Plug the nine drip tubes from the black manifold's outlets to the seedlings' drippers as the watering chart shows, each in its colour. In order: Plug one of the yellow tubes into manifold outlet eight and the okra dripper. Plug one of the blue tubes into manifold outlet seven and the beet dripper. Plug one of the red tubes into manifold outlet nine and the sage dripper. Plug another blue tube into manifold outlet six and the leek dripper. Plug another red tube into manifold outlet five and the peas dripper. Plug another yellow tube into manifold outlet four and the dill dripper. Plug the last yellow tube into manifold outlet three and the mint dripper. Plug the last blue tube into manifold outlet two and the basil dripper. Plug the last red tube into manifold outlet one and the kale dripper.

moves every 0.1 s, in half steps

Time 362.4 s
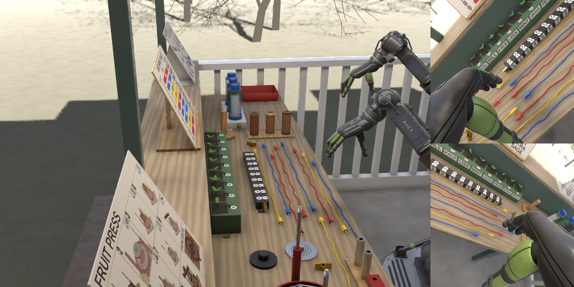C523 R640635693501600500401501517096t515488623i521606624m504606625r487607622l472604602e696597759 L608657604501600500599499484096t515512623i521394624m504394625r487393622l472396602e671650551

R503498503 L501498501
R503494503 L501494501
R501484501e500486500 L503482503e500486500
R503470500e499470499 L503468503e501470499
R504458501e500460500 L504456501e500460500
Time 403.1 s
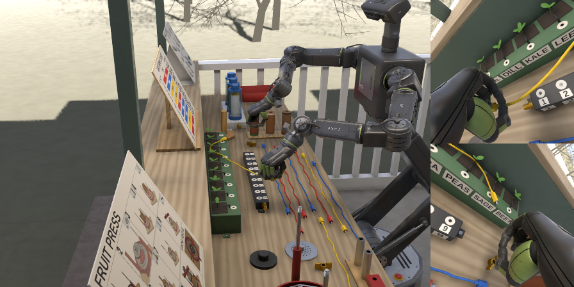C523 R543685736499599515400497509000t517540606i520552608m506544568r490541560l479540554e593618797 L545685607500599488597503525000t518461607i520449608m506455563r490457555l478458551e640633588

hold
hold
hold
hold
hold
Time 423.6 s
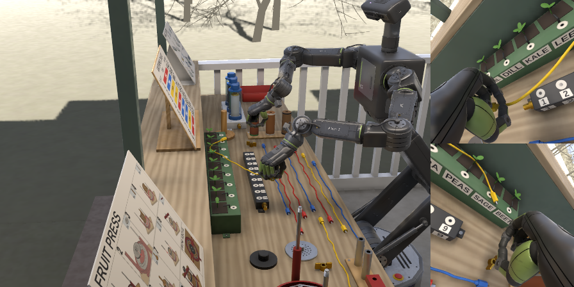C523 R543685736499599515400497509000t517540606i520552608m506544568r490541560l479540554e593618797 L545685607500599488597503525000t518461607i520449608m506455563r490457555l478458551e640633588

hold
hold
hold
hold
hold
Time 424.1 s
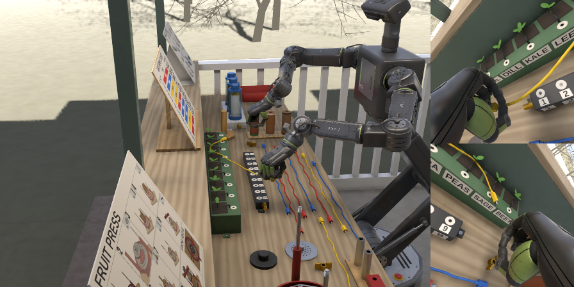C523 R543685736499599515400497509000t517540606i520552608m506544568r490541560l479540554e593618797 L545685607500599488597503525000t518461607i520449608m506455563r490457555l478458551e640633588

hold
R487494498496510501500
R470492495490520504500t500498500i499502500m500499501r500500502l500500502
R456490492486528505500t500492501i499509501m500499504r500500503
R445488489483534505500t500488501i498514500m500500505r500500504l500500503
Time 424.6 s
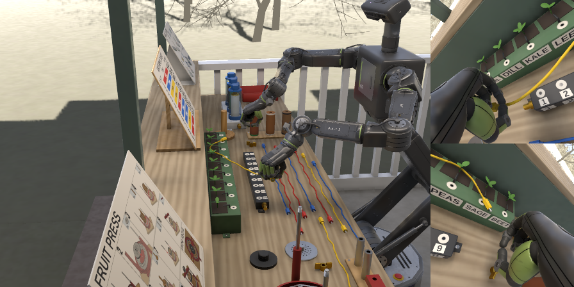C523 R535684734498600508404496526000t517536606i519557608m506543571r490541562l479540556e592619794 L545685607500599488597503525000t518461607i520449608m506455563r490457555l478458551e640633588

R439490489483538505500t500489502i498513500m500500505r500500502
R437496489484538507500t500493501r500500502l500500502e488508450
R435502488483536508500t500498500i499502500r500500502
R434506486483534508500l500499501
R434516486486530505500r500499501
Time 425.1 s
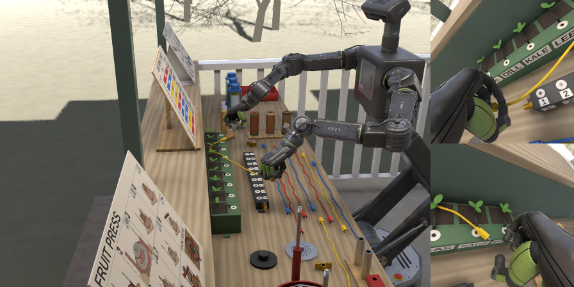C523 R518685730494600495417498555012t517528607i517566608m506543574r490541565l478540559e588623780 L545685607500599488597503525000t518461607i520449608m506455563r490457555l478458551e640634588

R437522486489526505500
R452520488491520506500l501499501
R466514491493514504500
R483506497
hold
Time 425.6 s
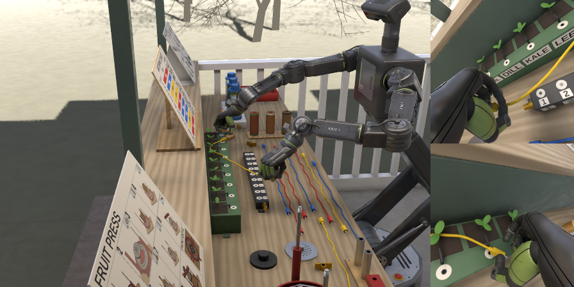C523 R506690726490599489427501568012t517528607i517566608m506543574r490540566l479539560e588628764 L545685607500599488597503525000t518461607i520449608m506455563r490457555l478458551e640633588

R503498503500500503500
hold
hold
hold
hold
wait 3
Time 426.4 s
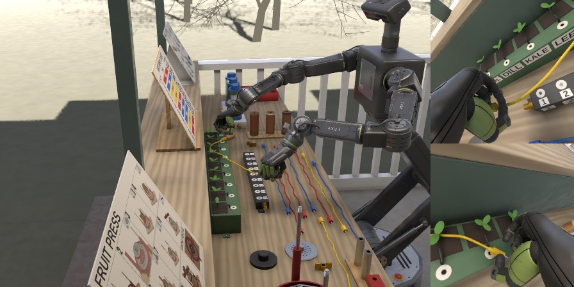C523 R506690726489599489427500568012t517528607i517566608m506543574r490540566l479539560e588628765 L545685607500599488597503525000t518461607i520449608m506455563r490457555l478458551e640633588

R503508503
R501522504
R501530504
R499530504
R500526503
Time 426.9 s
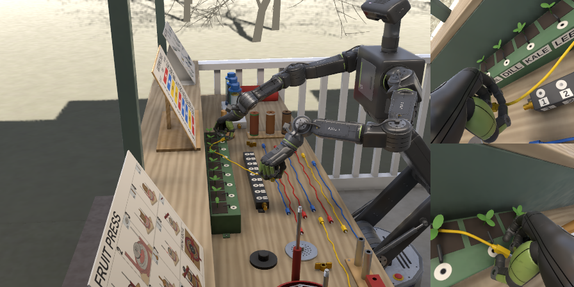C523 R506695727489599489427500568012t517528607i517566608m507543574r490540566l479539560e589631762 L545685607500599488597503525000t518461607i520448608m506455563r490457555l478458551e640633588

R503518503
R503514503
R503508503
R503508503
hold
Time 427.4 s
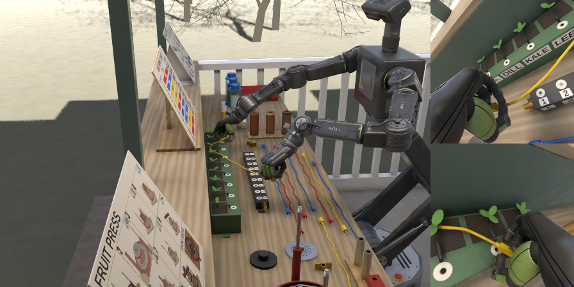C523 R506699727489599489427500568012t517528606i517566608m507543574r490540566l479539560e589633761 L546684607500599488597503525000t518461607i520448608m506455563r490457555l478458551e640634588

Rt501500501
Rt501504501i501495500
hold
R503506503
Ri500495500
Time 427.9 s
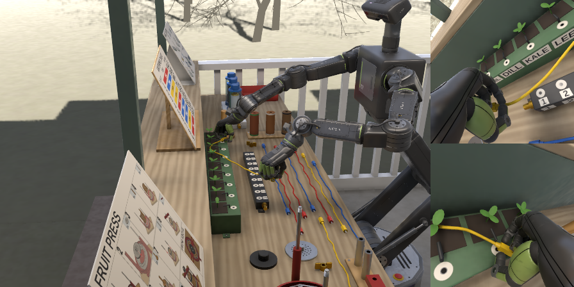C523 R506699727489599489427500568006t517531606i518562608m507543574r490540566l479539560e589633761 L545685607500599488597503525000t518461607i520448608m506455563r490457555l478458551e640634588

Rt500502500i500495500
R503506506500502500500i499500500
Rt500502499i500497498
R504506504t501511495i502490494m500500497r500501498l500501498
Rt502518491i504483490r500500497l501500497
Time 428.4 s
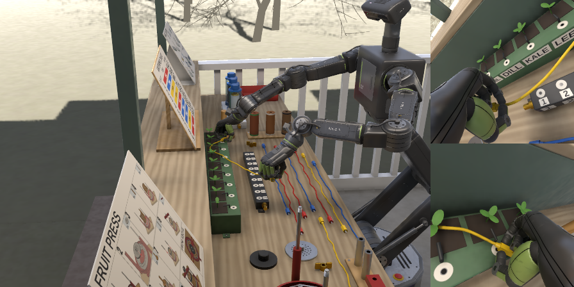C523 R506699727489599489427500569003t518533605i518559607m507543572r490540565l479539559e589633761 L545685607500599488597503525000t518461607i520448608m506455563r490457555l478458551e640634588

Rt502519490i504482489m500500497
Rt502520490i504481489m500500497r500500497l501500497
Rm500500497r500500497
Rm500500497l500500498
Rm500500497r500500497l500500498
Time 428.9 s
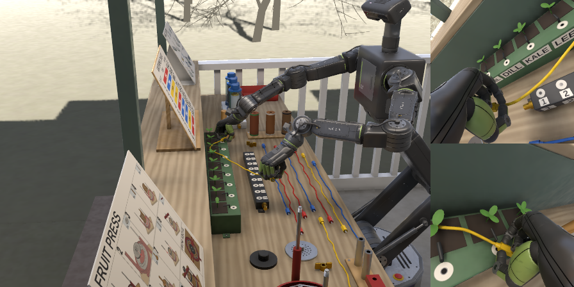C523 R506699727489599489427500569001t518534605i519557606m507543568r490540561l479539555e589633761 L545685607500599488597503525000t518461607i520448608m506455563r490457555l478458551e640634588

R503502506 L500496503
R503492506t503520489m500500497r500501497l500501498 L494494508
R504482504 L486488514
R503466503t502518489i503483490m500501497r500501498l500501498e496478507 L478482521
R503456500t502514492i503487493r500501498l500501498e496472507 L476478524
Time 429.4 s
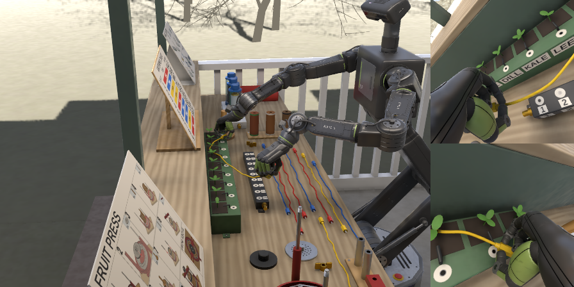C523 R506694727489599489428500569002t518534606i519557607m507544564r490541558l479540552e589631763 L541682610500599488597503525000t518461607i520448608m506455563r490457555l478458551e637634590

R504446499t501510495i502491496m500501498r500501498e496470507 L474472522
R506440497t501509495i502492496m500501498l500501499 L473464518
R504434496m500501499r499501499l500501499 L477456514
R503434494r499502499 L480448508
R503432494 L483444505
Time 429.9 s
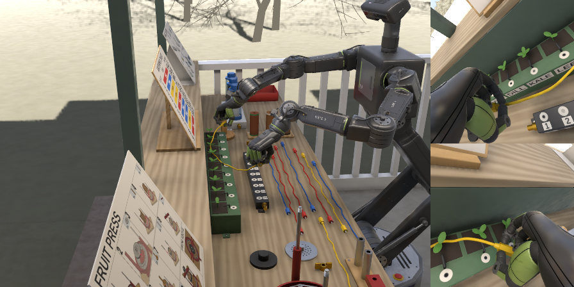C523 R506678725489599489428500569003t518534606i520558607m507545562r490543555l478542550e587622765 L534672613500599488597503525000t518461607i520448608m506455563r490457555l478458551e629632594

R504432493 L486446505
R504446496 L489454505
R504462499 L490466504
R503478500 L497482503
Rt502510494i501490495m500500501l500500501 L501492501
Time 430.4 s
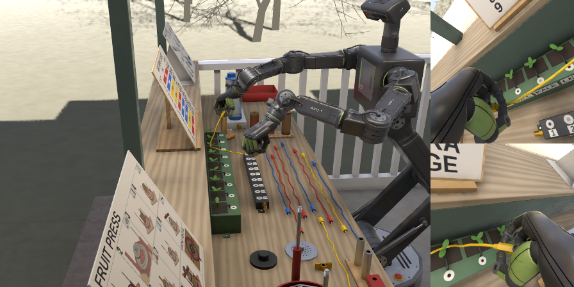C523 R506668724489599489428500569003t518534606i520558607m507545562r490543555l478542550e587617764 L531663614500599488597503525000t518461607i520448608m506455563r490457555l478458551e625629596

Rt502512493i501488494
Rt502515491i501487492
R504494504t502517490i502485491
Rt503519488i503483489
Rt503521486i502481487 L503496503
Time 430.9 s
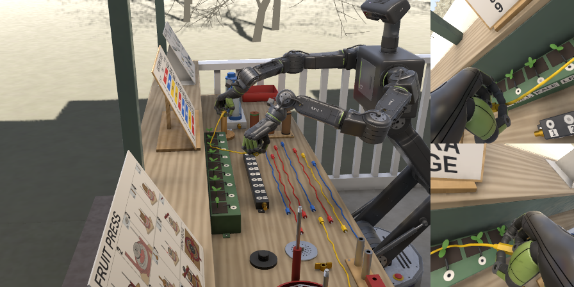C523 R506668724489599489428500569002t518534606i518557607m507545563r490543555l478542551e587617764 L531663614500599488597503525000t518461607i520448608m506455563r490457555l478458551e625629596

Ri504482488 L504496504
hold
hold
hold
R501510501494504506500
